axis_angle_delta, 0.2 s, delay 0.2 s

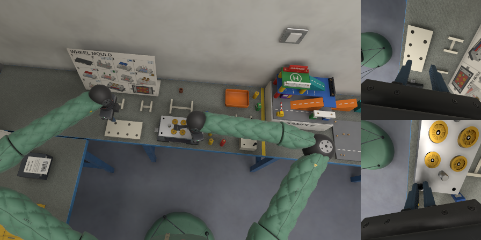R 628 -77 98, 0 -1 -100, 97 26 0, 12. L 709 309 171, 0 -1 -100, 99 -10 0, 42. Base. Camera 280 -7 1248, 35 0 -94, 0 -100 0

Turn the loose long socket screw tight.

right position: 0.0 0.0 0.2; rotation: -0.49 -0.05 0.87 0.1; gripper: 2.7
left position: 0.0 0.0 0.0
base: 0.0 0.0 0.0
